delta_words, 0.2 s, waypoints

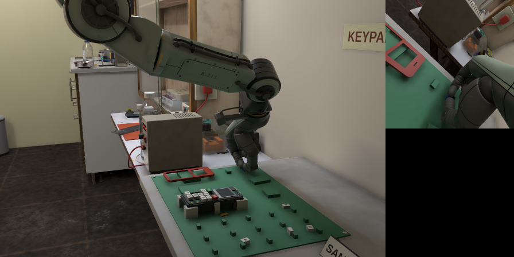R 132 337 865, 21 98 -1, -28 7 96, 0, tips 22 43 128, 25 67 131, 8 52 83, -13 49 74. Base. Camera 342, 0 26 97, 100 1 0

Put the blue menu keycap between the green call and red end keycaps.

R up 6 tipaway 0 open 1t501504498i501496498m500500497r500500498
